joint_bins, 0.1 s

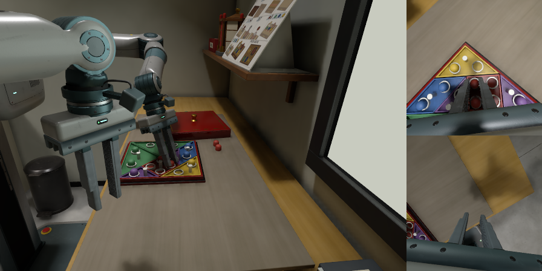R joints 100 76 -95 120 -86 93 -96, 470 -440 969, 0 0 -100, -64 -76 0, 31. L joints 91 8 -107 102 -111 62 -120, 584 -112 850, 26 -22 -94, -65 -76 0, 24. Torso joints 678. Base. Camera 597 -801 1247, 12 91 -40, 99 -12 4

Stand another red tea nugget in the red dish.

128 128 128 128 128 128 128 61 128 128 128 127 130 128 126 77 128 128 128 128
